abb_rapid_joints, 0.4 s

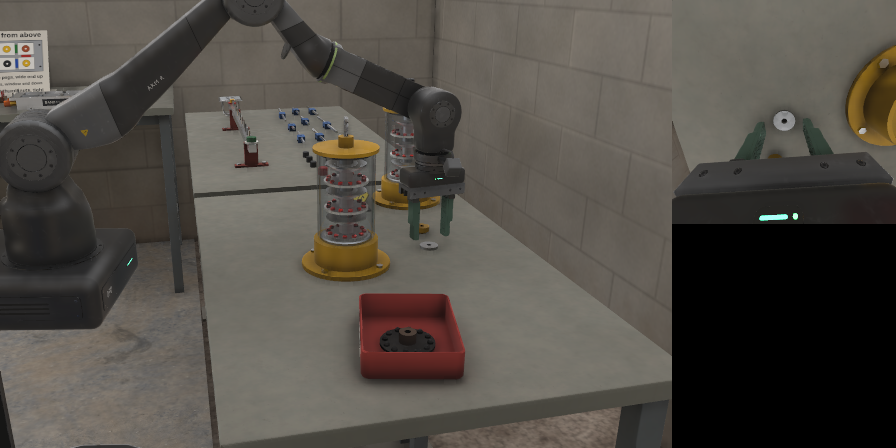R joints -12 63 52 0 65 -96, 727 79 33, 0 0 -100, -95 -32 0, 52. Torso joints 453. Base. Camera 527 -1110 475, 2 94 -34, 100 -2 0
MoveAbsJ [-12.4,62.9,51.8,-0.3,65.3,-96.0], vmax, fine, tool0;
g_MoveTo 52.2;
Set_torso [452.8];
Set_base [0.0,0.0,0.0];

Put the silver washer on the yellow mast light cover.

MoveAbsJ [-12.5,64.4,52.2,-0.3,63.2,-95.9], vmax, fine, tool0;
Set_base [-0.1,-0.1,0.0];
